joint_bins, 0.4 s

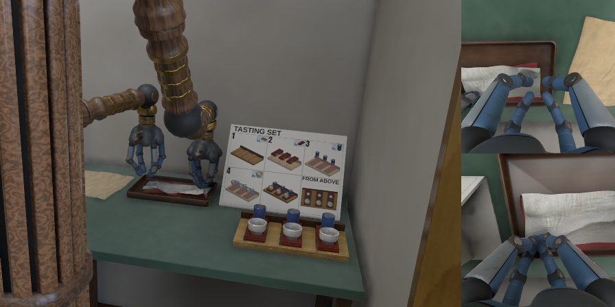R joints 4 30 -10 58 5 -88 -40, 753 -226 28, 0 0 -100, 71 70 0, 0, tips 0 -8 179, 11 0 180, 0 7 181, -11 0 180. L joints -21 27 -5 69 2 -96 -20, 688 -24 77, 1 0 -100, -71 70 0, 32, tips 0 26 179, 26 -1 179, 0 -25 179, -26 0 179. Torso joints 560. Base. Camera -776 -558 617, 95 14 -28, 17 -98 6

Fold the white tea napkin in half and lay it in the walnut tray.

128 128 128 128 128 128 128 0 128 128 128 128 128 128 128 128 128 128 128 128 131 126 128 131 128 128 125 42 128 128 128 128 128 128 128 128 128 128 128 128 128 128 128 128
